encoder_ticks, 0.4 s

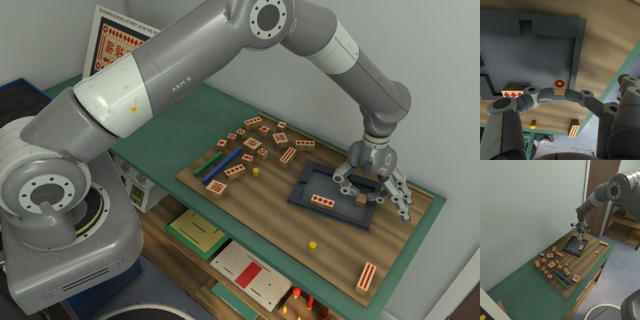R joints 0 59 -7 75 -14 55 36, 715 -81 70, -2 -10 -99, 57 -82 7, 16, tips 0 -22 157, 30 110 168, 0 18 160, -30 110 168. Torso joints 839. Camera 124 -485 805, 36 64 -68, 87 -49 0
2050,2722,1964,2900,1893,2671,2456,16,0,-22,157,30,110,168,0,18,160,-30,110,168,839

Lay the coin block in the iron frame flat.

2220,2643,2138,3103,2066,2318,2401,1,0,-19,156,30,107,170,0,15,159,-30,106,171,839
